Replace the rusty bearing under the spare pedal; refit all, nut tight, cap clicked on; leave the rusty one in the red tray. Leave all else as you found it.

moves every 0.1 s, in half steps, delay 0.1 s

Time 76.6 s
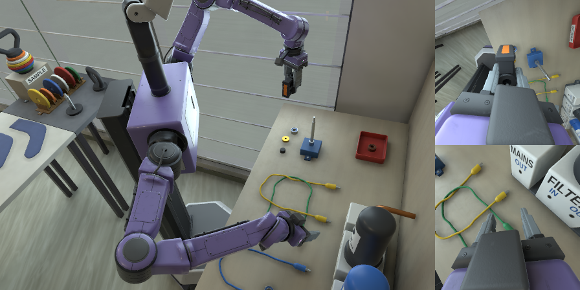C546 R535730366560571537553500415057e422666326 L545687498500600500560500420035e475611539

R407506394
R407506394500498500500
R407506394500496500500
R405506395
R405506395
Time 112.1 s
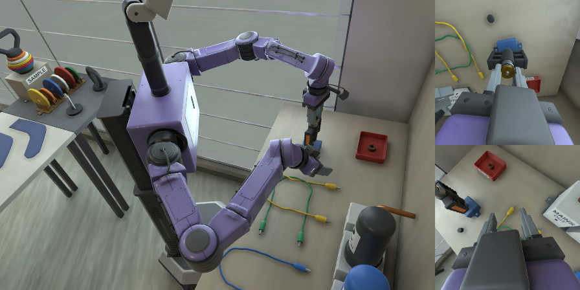C546 R556706410564571530543500409052e465673331 L559704461500600500571500571028e507659527

hold
L499502502502498501510
hold
hold
L500500500500500500500
L498500499500476500500e500500500
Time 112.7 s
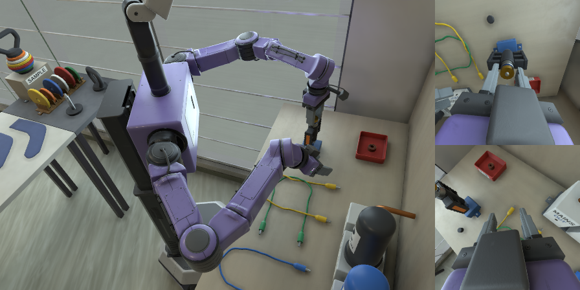C546 R556706410564571530543500409052e465673331 L559704461500600500570500571038e507659526

L498498499500434500500
L500498500500394500500e494474500
L500496500500370500500
L500498500500362500500e491462498
L500498500500360500500
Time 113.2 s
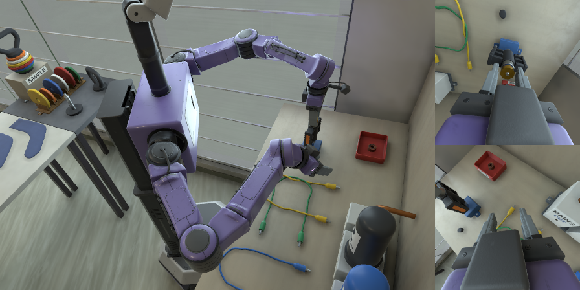C546 R556706410564571530543500409052e465673331 L559704461500600500520500598038e506654526

L500500500500358500500e491464495
L502500501501358498500
L500498500501358498500e488464492
L500498500500358500500
L500500500500358500500
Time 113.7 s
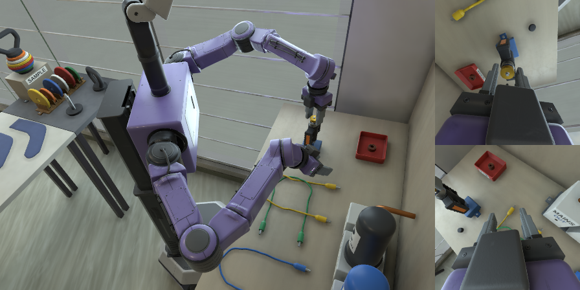C546 R556706410564571530543500409052e465673331 L559704461500600500428500570038e504646524

L500500500500358500500e486464485
L499500502500358500500
L499498502500360500500
L500498500500360500500e484466481
L500498500500358500500
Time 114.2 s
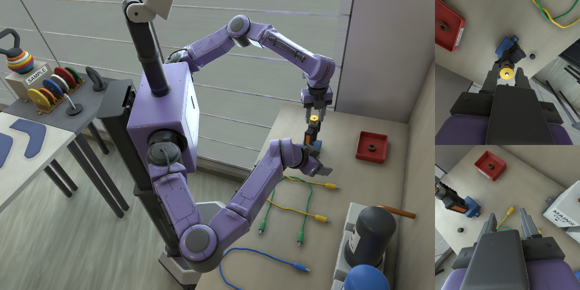C546 R556706410564571530543500409052e465673331 L559704461500600500403500477038e501638521

L500500500500358500500
L502500501500358500500e481468476
L500500500500360500500
L500498500500358500500
L500498500500358500500e481474470
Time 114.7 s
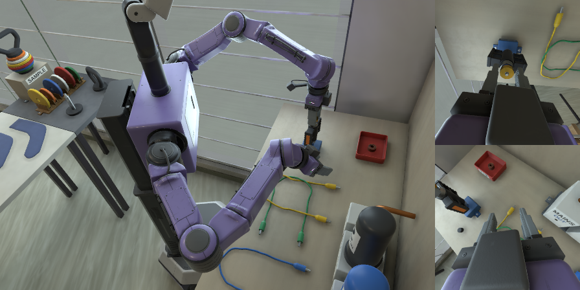C546 R556706410564571530543500409052e465673331 L559704461500600500468500405038e497631515

L499498502501358498500
L499500502500360500500
L500500500500360500500
L500500500500358500500e480482465
L502500501500358500500
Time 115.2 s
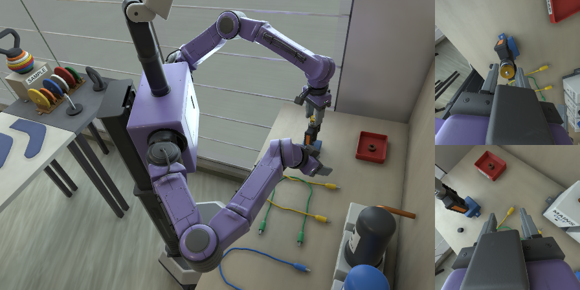C546 R556706410564571530543500409052e465673331 L559704461500600500563500422038e493627508

L502498501500382500500
L502500501500426500500
L500498500
hold
L500500500501498498472
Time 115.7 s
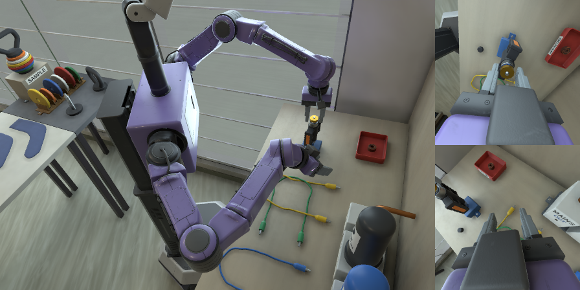C546 R556706410564571530543500409052e465673331 L559703461500600500597500474038e491625504

hold
hold
L500500500500500500500
L500500500500524500500
L500500500500566500500
